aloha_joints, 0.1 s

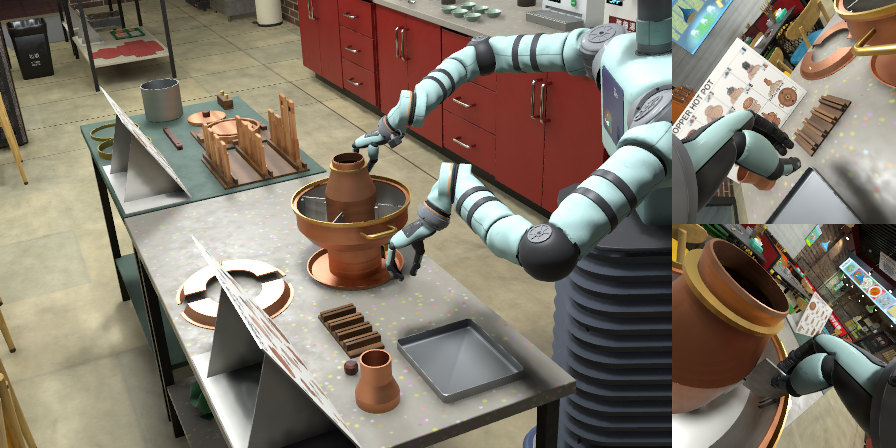R joints 75 53 -75 96 65 -92 119, 600 -210 959, 13 -5 -99, 91 -39 14, 0, tips 12 35 104, 17 43 105, 4 45 105. L joints 51 47 -55 112 63 -110 118, 499 167 902, 0 0 -100, -96 -29 0, 14, tips 13 -26 104, 18 -52 106, 3 -52 105. Torso joints 279. Base. Camera 459 1554 1687, 11 -89 -44, -99 -9 -7
[0.899, 0.812, -0.962, 1.949, 1.099, -1.920, 2.067, 0.17, 0.013, -0.026, 0.104, 0.018, -0.052, 0.106, 0.003, -0.052, 0.105, 1.310, 0.920, -1.304, 1.674, 1.128, -1.612, 2.076, 0.00, 0.012, 0.035, 0.104, 0.017, 0.043, 0.105, 0.004, 0.045, 0.105, 0.279, 0.000, 0.000, 0.000]

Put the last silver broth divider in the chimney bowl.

[0.899, 0.812, -0.962, 1.949, 1.099, -1.920, 2.067, 0.17, 0.013, -0.026, 0.104, 0.018, -0.052, 0.106, 0.003, -0.053, 0.106, 1.309, 0.918, -1.308, 1.676, 1.120, -1.614, 2.074, 0.00, 0.017, 0.064, 0.087, 0.015, 0.022, 0.093, 0.004, 0.035, 0.100, 0.279, 0.000, 0.000, 0.000]
